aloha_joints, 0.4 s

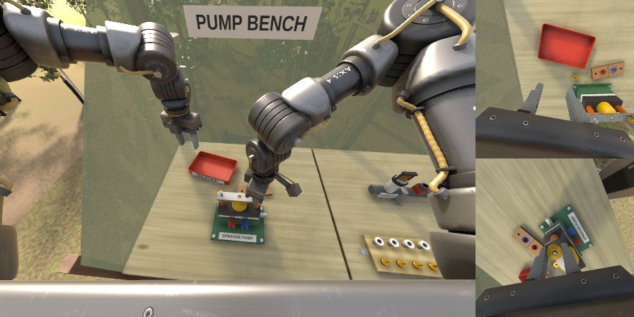R joints 112 6 -109 130 -63 7 -32, 357 -64 193, 0 0 -100, -90 44 0, 27. L joints 117 21 -115 101 -71 22 149, 527 171 258, 0 0 -100, -33 -94 0, 46. Torso joints 778. Base. Head 0 50. Camera 127 0 650, 64 0 -77, 0 -100 0
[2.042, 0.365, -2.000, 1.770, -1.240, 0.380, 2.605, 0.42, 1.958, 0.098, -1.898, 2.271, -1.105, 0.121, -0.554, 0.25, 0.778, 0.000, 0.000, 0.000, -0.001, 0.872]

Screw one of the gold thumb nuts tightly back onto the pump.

[2.043, 0.365, -2.000, 1.769, -1.240, 0.382, 2.604, 0.42, 1.951, 0.103, -1.887, 2.272, -1.118, 0.118, 0.376, 0.00, 0.777, 0.000, 0.000, 0.001, -0.001, 0.871]
